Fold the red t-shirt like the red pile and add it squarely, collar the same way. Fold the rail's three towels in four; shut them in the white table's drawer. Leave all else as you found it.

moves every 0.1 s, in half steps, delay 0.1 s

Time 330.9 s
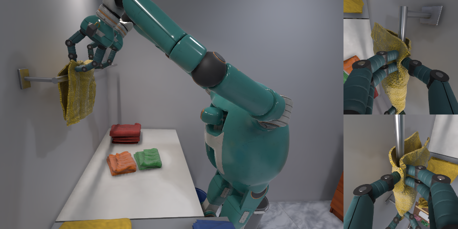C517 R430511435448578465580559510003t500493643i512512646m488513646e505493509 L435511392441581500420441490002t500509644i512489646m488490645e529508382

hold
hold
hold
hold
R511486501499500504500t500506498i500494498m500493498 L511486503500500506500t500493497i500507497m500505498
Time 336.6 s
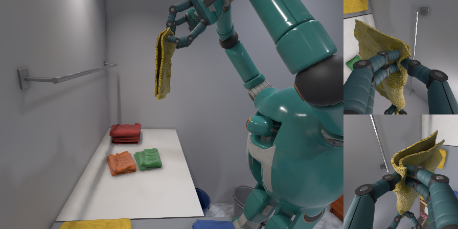C517 R504486431428565474567574498000t500494643i512511645m488512646e574476510 L502487387423562514438422502000t500508644i512491645m488492645e577508340

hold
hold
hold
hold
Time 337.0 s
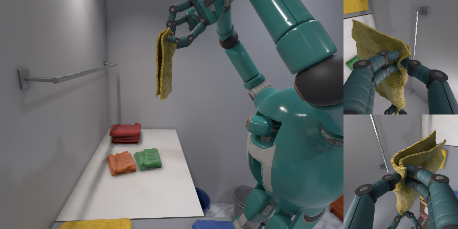C517 R504486431428565474567574498000t500494643i512511645m488512646e574476510 L502487387423562514438422502000t500508644i512491645m488492645e577508340

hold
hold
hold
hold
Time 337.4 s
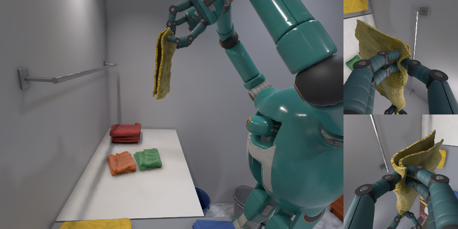C517 R504486431428565474567574498000t500494643i512510645m488512646e574476510 L502487387423562514438422502000t500508644i512491645m488492645e577508340

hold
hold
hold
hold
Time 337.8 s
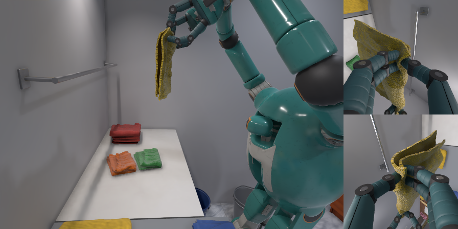C517 R504486431428565474567574498000t500494643i512511645m488512646e574476510 L502487387423562514438422502000t500508644i512491645m488492645e577508340

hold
R501502502 L501502502
R508514512502504499500 L504514511500502500500
R516528524502510499500 L506528523499506498500
